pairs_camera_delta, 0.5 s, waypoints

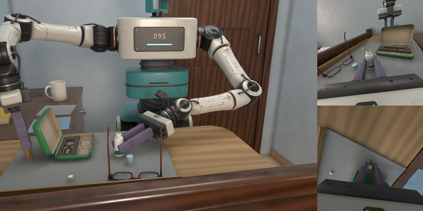R -385 110 791, 10 93 34, -47 -26 85, 22. L -118 121 818, -76 42 -49, -61 -23 75, 26. Base. Camera 401, 0 -96 -29

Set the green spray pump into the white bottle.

R: position x=+0 y=-48 z=-15 rotation rx=+0.0 ry=-0.5 rz=-0.1 grip=-3 | L: position x=+0 y=+0 z=+0 grip=-4 | base forward=+0 left=+0 turn_left=+0.0
